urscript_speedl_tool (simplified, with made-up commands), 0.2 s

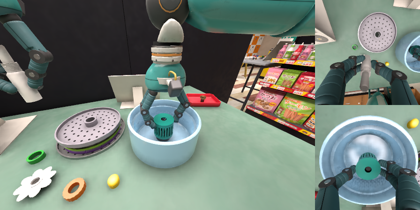R 19 178 230, 0 100 0, -98 0 -19, 48, tips 0 -33 145, 12 33 147, -12 32 147. L -234 57 180, 0 100 1, 98 0 20, 11, tips 0 14 144, 12 -13 146, -12 -14 146. Base. Head -11 30. Camera 250, 0 50 87, 100 0 0

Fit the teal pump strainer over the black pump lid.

right: speedl(in_tool([0.005, -0.001, 0.053, 0.00, 0.00, 0.00]), a=5)
right: rq_move(188)
right: set_thumb([0.000, 0.000, 0.000])
right: set_index([0.000, 0.000, 0.000])
right: set_middle([0.000, 0.000, 0.000])
left: speedl(in_tool([0.000, 0.000, 0.000, 0.00, 0.00, 0.00]), a=5)
left: rq_move(255)
left: set_thumb([0.000, 0.000, 0.000])
left: set_index([0.000, 0.000, 0.000])
left: set_middle([0.000, 0.000, 0.000])
set_base([0.000, 0.000, 0.00])
set_head([0.00, 0.00])
